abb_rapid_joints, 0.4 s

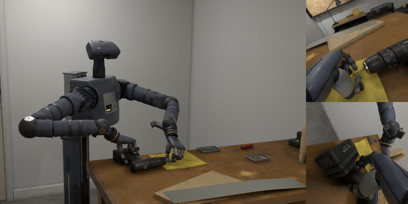R joints -38 74 27 134 89 -43 -47, 390 -272 29, 36 3 -93, 33 93 16, 40, tips 16 19 124, 25 73 125, 7 73 125, -10 43 56, -22 42 51. L joints 78 6 -94 79 -127 35 -122, 562 -198 11, -4 -39 -92, -79 57 -21, 6, tips 18 -32 106, 18 -62 108, 6 -43 75, -10 -41 67, -21 -39 60. Torso joints 679. Camera 1151 -1770 612, -39 90 -18, 92 40 2
T_ROB_R: MoveAbsJ [-37.8,74.3,26.8,134.2,88.9,-42.7,-46.9], vmax, fine, tool0;
T_ROB_R: g_MoveTo 39.6;
T_ROB_R: Set_thumb [16.2,18.5,124.2];
T_ROB_R: Set_index [24.5,72.7,125.3];
T_ROB_R: Set_middle [6.7,73.5,125.2];
T_ROB_R: Set_ring [-10.2,42.7,55.7];
T_ROB_R: Set_little [-21.9,41.6,51.1];
T_ROB_L: MoveAbsJ [77.6,5.8,-93.7,78.8,-126.9,34.7,-122.2], vmax, fine, tool0;
T_ROB_L: g_MoveTo 6.2;
T_ROB_L: Set_thumb [17.7,-31.6,106.2];
T_ROB_L: Set_index [18.0,-62.2,107.9];
T_ROB_L: Set_middle [6.1,-43.5,74.7];
T_ROB_L: Set_ring [-9.9,-40.5,66.6];
T_ROB_L: Set_little [-21.4,-39.1,59.8];
Set_torso [678.7];

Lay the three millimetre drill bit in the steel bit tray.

T_ROB_R: MoveAbsJ [-37.8,74.4,26.9,134.3,89.0,-42.9,-46.9], vmax, fine, tool0;
T_ROB_R: g_MoveTo 24.6;
T_ROB_R: Set_thumb [19.8,63.5,106.2];
T_ROB_R: Set_index [21.6,48.8,118.0];
T_ROB_R: Set_middle [5.4,52.4,117.7];
T_ROB_R: Set_ring [-10.4,43.0,55.2];
T_ROB_R: Set_little [-21.3,41.2,51.5];
T_ROB_L: MoveAbsJ [77.6,5.5,-93.7,78.4,-127.0,34.6,-122.2], vmax, fine, tool0;
T_ROB_L: g_MoveTo 0.0;
T_ROB_L: Set_thumb [17.7,-36.6,106.2];
T_ROB_L: Set_index [19.0,-57.1,107.9];
T_ROB_L: Set_middle [6.0,-44.1,74.2];
T_ROB_L: Set_ring [-9.9,-40.5,66.7];
T_ROB_L: Set_little [-21.2,-39.2,59.9];
